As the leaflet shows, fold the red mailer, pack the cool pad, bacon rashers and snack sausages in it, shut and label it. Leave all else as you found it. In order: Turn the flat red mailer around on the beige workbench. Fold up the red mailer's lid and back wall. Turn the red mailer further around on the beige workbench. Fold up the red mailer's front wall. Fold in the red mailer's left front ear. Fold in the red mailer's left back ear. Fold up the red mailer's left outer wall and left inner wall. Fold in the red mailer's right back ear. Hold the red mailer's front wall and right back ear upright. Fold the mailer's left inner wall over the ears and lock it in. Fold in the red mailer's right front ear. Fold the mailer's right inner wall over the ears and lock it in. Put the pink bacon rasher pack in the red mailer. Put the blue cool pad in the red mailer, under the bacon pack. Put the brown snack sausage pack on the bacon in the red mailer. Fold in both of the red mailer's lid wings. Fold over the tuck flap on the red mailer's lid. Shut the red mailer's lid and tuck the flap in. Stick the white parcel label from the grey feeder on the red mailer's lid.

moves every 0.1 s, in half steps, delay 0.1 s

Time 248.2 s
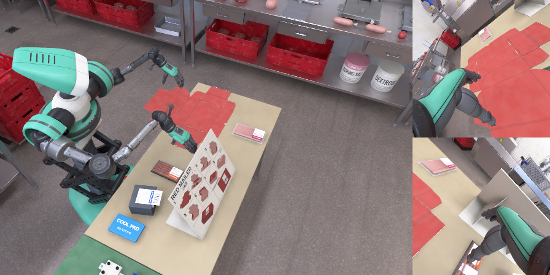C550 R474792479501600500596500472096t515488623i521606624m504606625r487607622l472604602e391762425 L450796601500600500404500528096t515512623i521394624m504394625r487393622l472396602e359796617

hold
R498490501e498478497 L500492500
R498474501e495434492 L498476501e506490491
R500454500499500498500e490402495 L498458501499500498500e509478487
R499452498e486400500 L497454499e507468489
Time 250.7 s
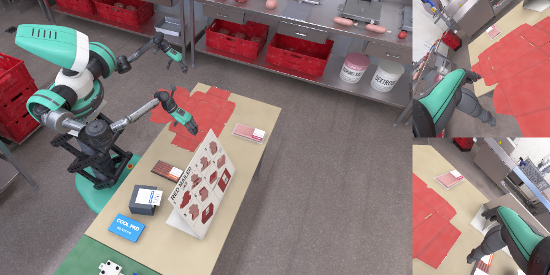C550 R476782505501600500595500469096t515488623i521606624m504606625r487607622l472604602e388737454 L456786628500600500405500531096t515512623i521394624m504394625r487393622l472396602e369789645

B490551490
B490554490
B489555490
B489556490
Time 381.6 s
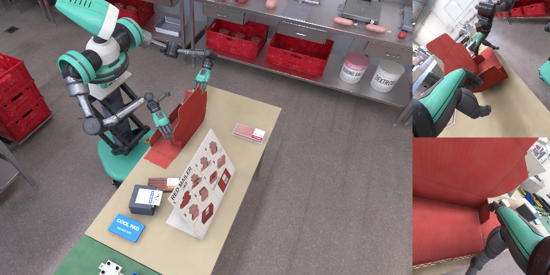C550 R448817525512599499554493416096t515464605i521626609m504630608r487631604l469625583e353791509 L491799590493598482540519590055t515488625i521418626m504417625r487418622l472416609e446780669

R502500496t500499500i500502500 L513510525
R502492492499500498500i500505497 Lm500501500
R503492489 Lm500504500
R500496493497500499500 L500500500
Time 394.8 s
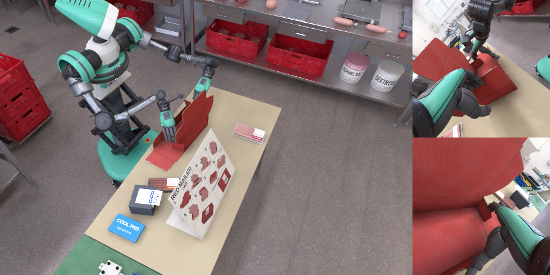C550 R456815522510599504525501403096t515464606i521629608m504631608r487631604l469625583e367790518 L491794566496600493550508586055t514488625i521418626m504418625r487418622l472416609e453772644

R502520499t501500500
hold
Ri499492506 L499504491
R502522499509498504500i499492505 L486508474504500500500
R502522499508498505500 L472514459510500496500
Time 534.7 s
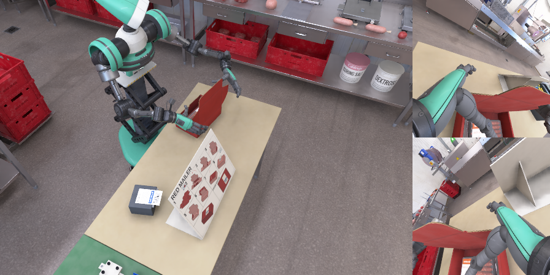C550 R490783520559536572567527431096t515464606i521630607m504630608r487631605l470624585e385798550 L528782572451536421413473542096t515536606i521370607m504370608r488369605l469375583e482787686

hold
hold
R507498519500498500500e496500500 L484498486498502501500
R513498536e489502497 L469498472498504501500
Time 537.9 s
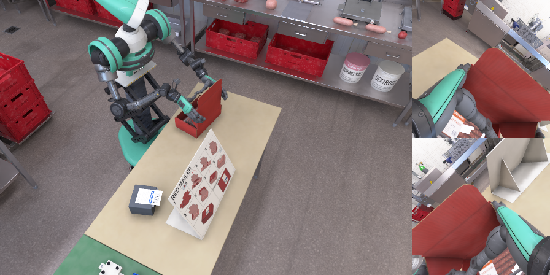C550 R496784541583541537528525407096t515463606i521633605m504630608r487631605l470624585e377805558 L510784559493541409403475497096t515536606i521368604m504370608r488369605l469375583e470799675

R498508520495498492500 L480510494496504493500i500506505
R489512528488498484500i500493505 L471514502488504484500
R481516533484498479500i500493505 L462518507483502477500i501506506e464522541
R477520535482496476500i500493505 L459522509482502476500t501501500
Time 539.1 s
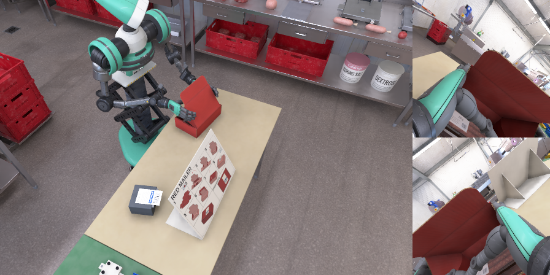C550 R482794552595515529531487406096t514464606i521631606m504630608r487631605l470624585e349812579 L495793570504515401401513498096t515537606i521370606m504370608r488369605l469375583e441810694

R488526529496498498500 L467530500
R489524528499498503500t501499500 L468528499503504501500i499506506
R491522527501498506500t500499500 L470524497505504504500t500500499r499501500
R495522527i501492507 L472524496505502504500i500507506
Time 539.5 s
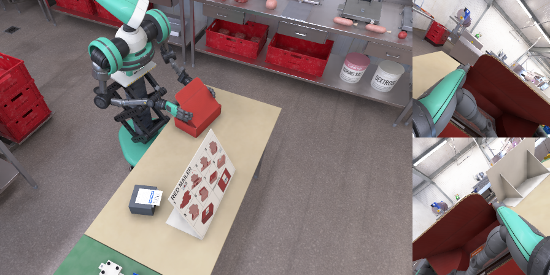C550 R477798554595514529531485406096t515464606i520630606m504630608r491634602l470624585e344811584 L492797573503514401401514499096t515537606i520368606m504370608r490366603l469375583e435810697

R499522524504500507500r496495503 L472524494506502506500t501500500
R500520523505498508500i502492507r496493505 L476522492i501509506r496505504
Ri503492506r495492506 L479516489503504505500r496507505
Rr495489508 Lr497509506
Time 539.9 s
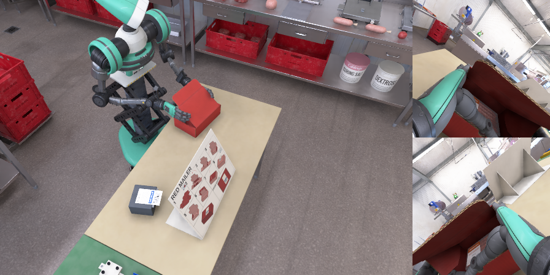C550 R475800556595516528530488406096t515464606i520630608m505630608r491637599l470624585e342811587 L490800574504516401401512498096t515536606i521371607m505369608r487365601l469375583e432810698

Rr495488509 Lr499509506
Rr494486509 Lm498501500r500509506
R510504515i503494504r494485510 Lr500510507
R503502505r493484511 L495502496r500511507
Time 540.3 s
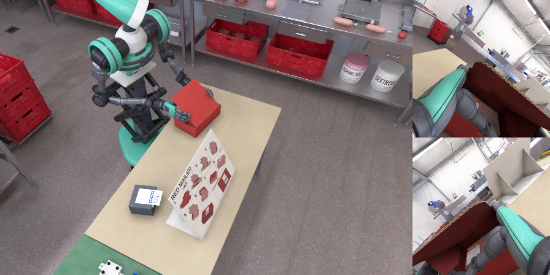C550 R475801556595516528530488405096t515464606i521628609m504630608r489637599l470624585e342811587 L490800574504516401401511498096t515536606i521371607m505369608r486366602l469375583e432810698

R494500494i503495503r494483511e488496465 L505500508m497501500r501511507
R482494476r497483511e476490451 L518496524r501511507
R470492460i500501499r498484509e467484443 L530490540i501501501m498500500r501510506
R457482442i498505496e455474432 L544482560i500495496r501506504
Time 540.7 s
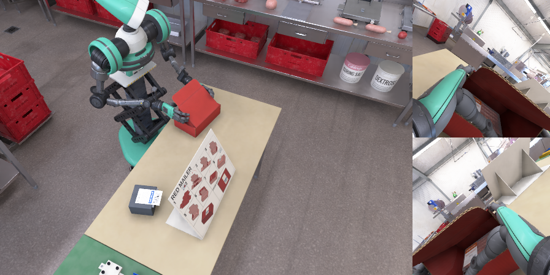C550 R472800552594517529531488406096t515464606i523623612m504630608r484623609l470624585e339810583 L492800578502517401401511500096t515536606i521377612m503370608r487375608l469375583e434808701

R448476429i498506496r502505498e444464426 L555478572i500494495m501500500r501496498
R441470421r504511494e442454426 L561470578r501492496
R444468426r504511494e446452432 L556466574i500497498
R466478453r502507496e466466457 L536476546r500496497
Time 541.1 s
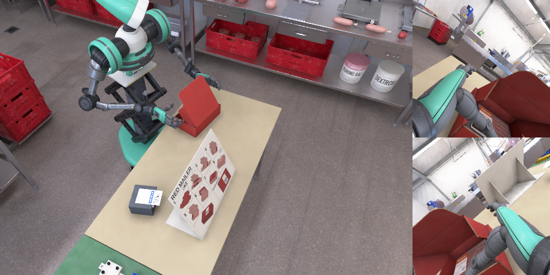C550 R460794536594518530532489406096t515464606i521629607m504630608r487628606l469624585e326800565 L504794594502517401401511500096t515536606i521371607m503370608r488371606l469375583e445797718

R488490481e488486484 L513490518
Rr500501499
hold
R502498499499500503500 L503498498503500501500
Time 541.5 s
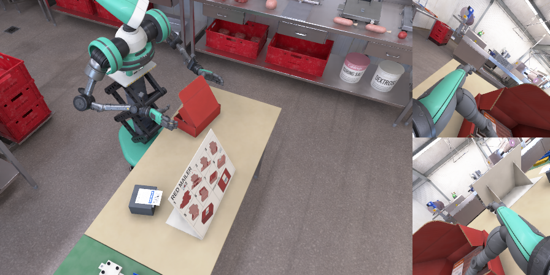C550 R459793534594517530532489406096t515464606i521629607m504630608r487631604l469624585e324799563 L506792596502517401401511500096t515536606i521370607m504370608r488369604l469375583e446795720

R510492482501494521500e502466428 L520492494519508507500e578450519
R517488463503486543500e511428368 L537486491536516513500e638396524
R523486450502482556500e526406354 L549484491548520517500e654360517
R523484450498480558500e545414380 L553486495552520515500e625366497
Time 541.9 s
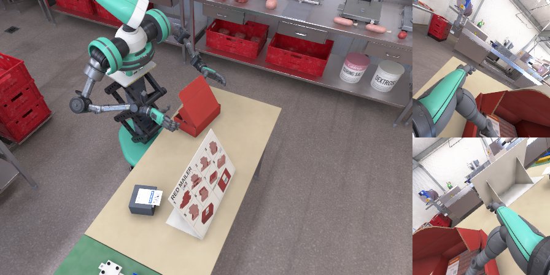C550 R461792529587534536539497408096t515464606i521629607m504630608r487631604l469624585e325792550 L510792595493533406400504509096t515536606i521370607m504370608r488369604l469375583e460786723

R520480452496480554500e563442413 L554484499551520513500e589404480
R519472459488476552500e579464434 L552484503552528508500e563446465
R523458469473466550500e592464443 L549484507553540495500
R522446479457456544500e591458450 L545486512550552483500
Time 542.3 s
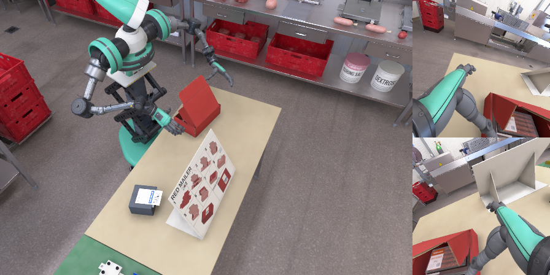C550 R465788520556569545555509417096t515464606i521629607m504630608r487631604l469624585e342778527 L521790596473567431405491528096t516536606i521370607m504370608r488369604l469375583e482765717

R520440490446450534500 L537492517543558471500
R515440502439448524500 L528496522534562464500
R514436508438446518500 L524498527528562459500
R516436514440446517500 L523498528525562456500
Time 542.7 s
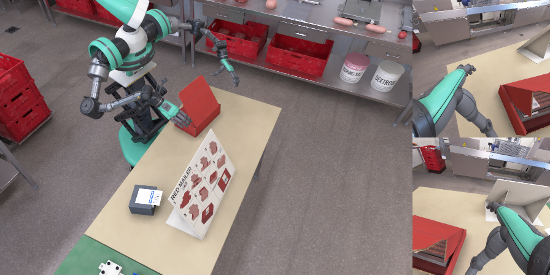C550 R467776519527593526581493442096t515464606i521629607m504630608r487631604l469624585e356770521 L528790602469588464423499564096t516536606i521370607m504370608r488369604l469375583e487763710

R520436525441448518500 L523502528525562456500
R530440552452458521500 L524504523526562458500
R544448588474478523500e606460500 L524506516524564459500
R558464615493496523500e622460513 L524512497521566466500
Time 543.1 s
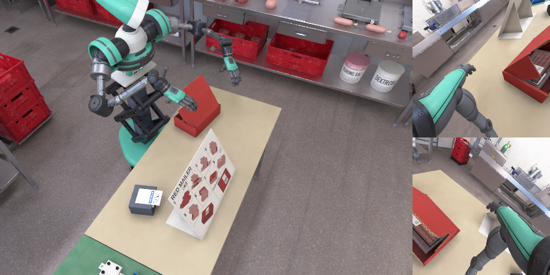C550 R473765528508600500595492470096t515464606i521629607m504630608r487631604l469624585e374762519 L533791607487599491459503591096t516536606i521370607m504370608r488369604l469375583e490762706

R568482623501504521500e628466531 L525524465518568472500
R577504619506506520500e626476546 L524534429514570482500
R585524609507504519500 L518546397512570490500
R573530586507500515500 L500554380511564495500
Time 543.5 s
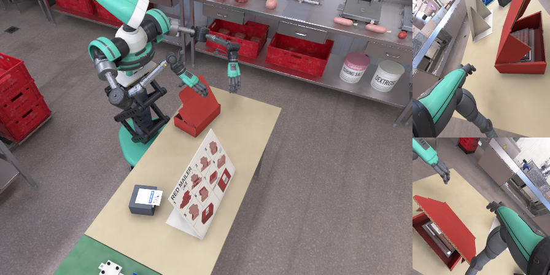C550 R487765553493600502594508468096t515464606i521629607m504630608r487631604l469624585e400756528 L539798596500600505508495600096t516536606i521370607m504370608r488369604l469375583e496765683

R540516546 L474560379511556495500
L452560393510544494500
R494498499 L442554411508534495500
L447544434505522497500
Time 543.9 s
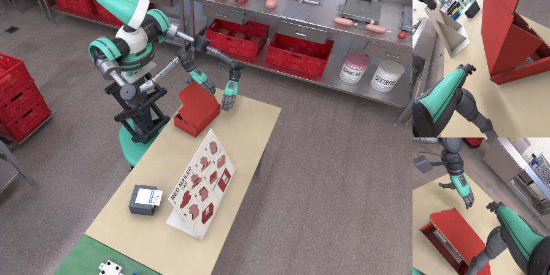C550 R492767559490599504594511468096t515464606i521629607m504630608r487631604l469624585e405756532 L531810573505599512540487591096t516536606i521370607m504370608r488369604l469375583e493764655

L456530457501510497500
L464520473499502498500
L465516477
L468512482500500500500
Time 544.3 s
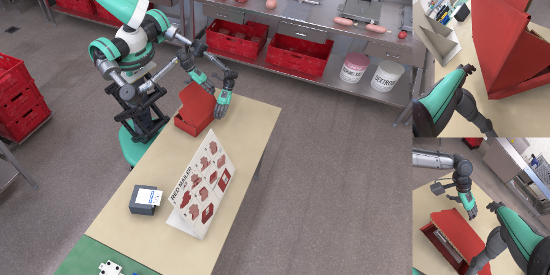C550 R492767559490599504594510468096t515464606i521629607m504630608r487631604l469624585e405756532 L523815566506599512544486589096t516536606i521370607m504370608r488369604l469375583e490766651

hold
hold
L500500500
hold
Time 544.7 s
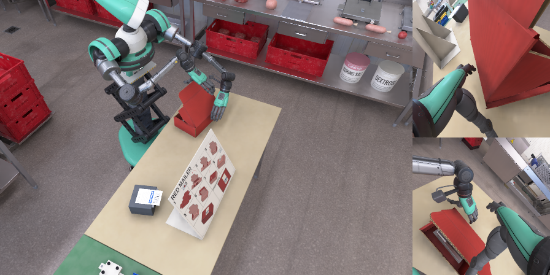C550 R492767559490599504594510468096t515464606i521629607m504630608r487631604l469624585e405756532 L521816565506599512544486588096t516536606i521370607m504370608r488369604l469375583e490767651

R494512506 L498500501
R483536518 L492500503
R475558528 L485500502
R471568532 L483498503
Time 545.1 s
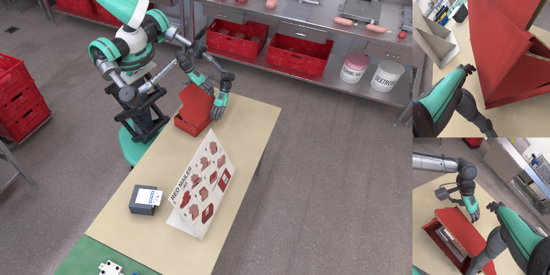C550 R489773562490599504594510468096t515464606i521629607m504630608r487631604l469624585e403760531 L519816565506599512544486589096t516536606i521370607m504370608r488369604l469375583e490768652

R467570530499502498500 L488498503e505498511
R461570529496504490500
R462564522493508485500
R474552511493508481500
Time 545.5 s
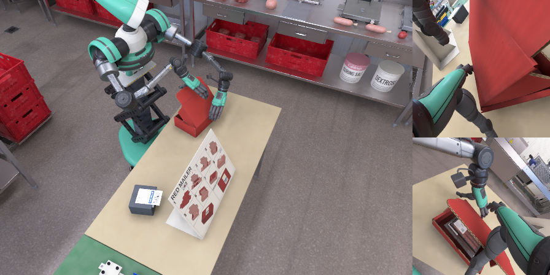C550 R482786568497600501594503465096t516463606i521629607m504630608r487631604l469624585e395769530 L518815566506599512544486589096t516536606i519370607m504370608r488369604l469375583e491768654

R487538501492508479500
R490530499491506478500 Li505501501
R490526499491508478500
R492522495490508476500 Li506501501
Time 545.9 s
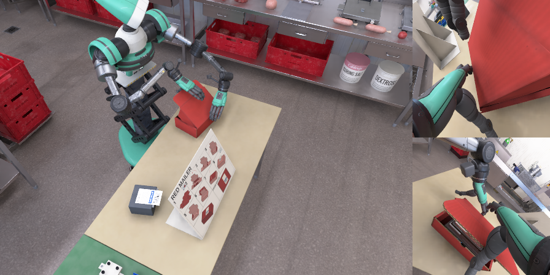C550 R479791569513599494591486461096t516463606i521629607m504630608r487631604l469624585e388774529 L518816565506599512543487589096t516536606i517370606m504370608r488369604l469375583e491768653

R496520493489510474500e468512494 Li507501501
R497520492489510474500t498501501
R498516489489510474500 Li508501502
R498512489486508474500
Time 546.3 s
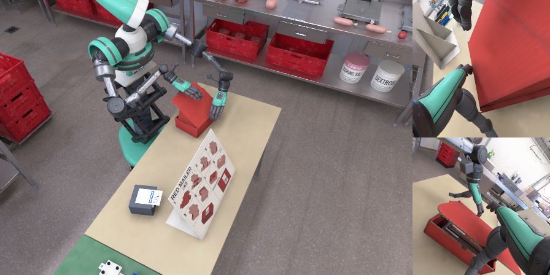C550 R478794569530594485584467456096t516464606i521629607m504630608r487631604l469624585e382777528 L518816565506599512543486589096t516536606i517370606m504370608r488369604l469375583e491768653

R501508487484510475500 Li509502502
R503508486484510475500t498501500 Li510502502
R503508486489508479500
R504508488493504488500 Li511502502
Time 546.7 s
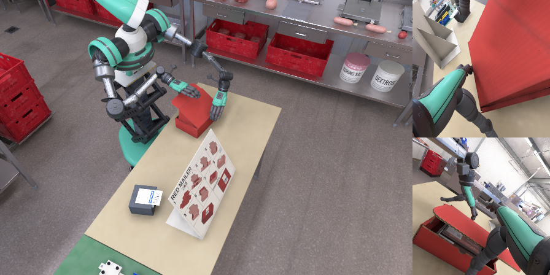C550 R477794568544586474574449456096t515463606i521629607m504630608r487631604l469624585e379780529 L518815565506599512542487590096t516536606i518370607m504370608r488369604l469375583e491768653

hold
Li512503502
hold
R510510486500502500500 Li512503501
R514520482502504503500
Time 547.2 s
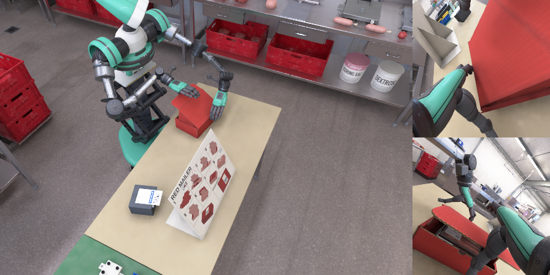C550 R477794567544585473573448455096t514463605i521629607m504630608r487631604l469624585e379780530 L519815565506599512541487590096t516536606i519370607m504370608r488369604l469375583e491768653

R523526476502504503500t500501502 Li512502501
R530526472500504500500 Li513502502
R535520469495506496500e507498500 Li515502502
R532510473491506489500t502501501e509498499
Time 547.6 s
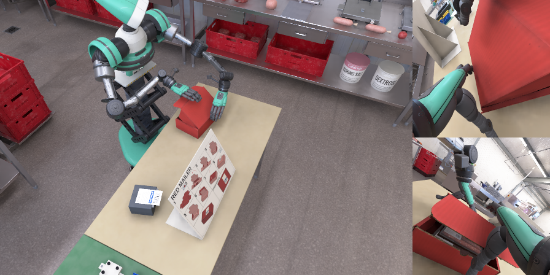C550 R482798563543586472572449453096t514464607i521629607m504630608r487631604l469624585e380781530 L519816565505599512541487590096t516536606i522371607m504370608r488369604l469375583e491768654

R529500475488506481500t502501500
R526494477486504478500 Li508502501
R525490480483504477500
R522490482483502477500t500501500
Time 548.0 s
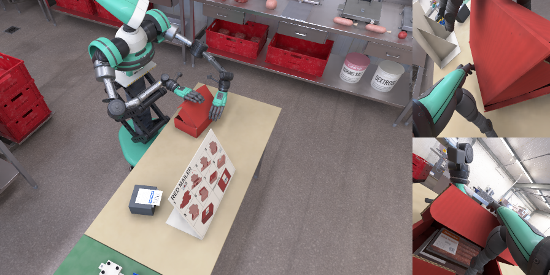C550 R487797559553577463563436456096t515464606i521629607m504630608r487631604l469624585e381781531 L518815565506599512542487590096t516536606i526371607m504370608r488369604l469375583e491768654

R518490487484502479500 Li506501501
R512492490488500484500 Li505501501
R508494495493500488500 Li504501501
R504496495496500493500t501500501 Li503501501
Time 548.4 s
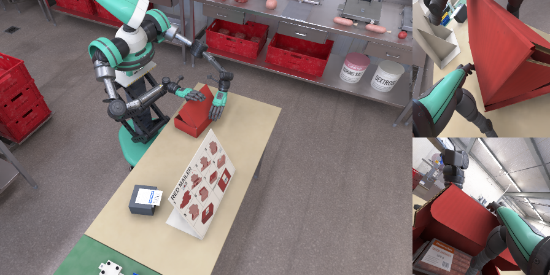C550 R490795557561567457555425462096t515464606i521629607m504630608r487631604l469624585e381782531 L518815565506599512543487589096t516536606i526371608m504370608r488369604l469375583e491768654

Li503500501
Li502500501
Li501500500
R500502500501500502500 L495504503502500499500i501501500
R496506505502498503500 L492504503502496499500i500501500
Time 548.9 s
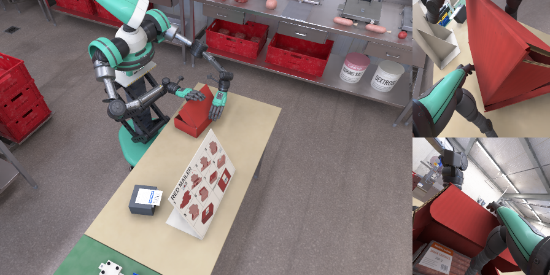C550 R490795557561566457554425462096t515464607i521629607m504630608r487631604l469624585e381782531 L518816565506599512543487590096t516536606i524370607m504370608r488369604l469375583e491768654

R494506509503496505500t500500499 L492502505502496499500i500501500
R496504505502498503500 Li499501500
hold
R502500499 L497502499
